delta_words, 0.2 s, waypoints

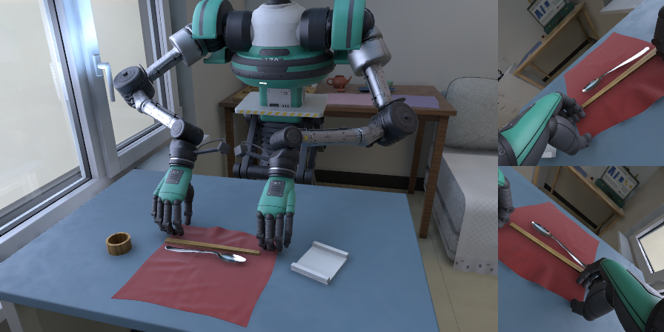R -170 463 751, 2 100 0, -30 1 -96, 30, tips 15 24 124, 21 69 125, 4 69 125, -13 70 122, -28 72 109. L 32 463 685, 1 100 1, 29 -2 96, 30, tips 15 -24 124, 21 -69 125, 4 -69 125, -13 -70 122, -28 -72 109. Base. Camera 478, -1 39 92, 100 3 0

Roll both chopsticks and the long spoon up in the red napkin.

R down 5 away 1 tipaway 0 open 1t500500500i500500500m500501500r500500500l500500500 L down 6 away 1 tipaway 0 open 1t500500500i500500500m500500500r500499500l500500500 B500500500
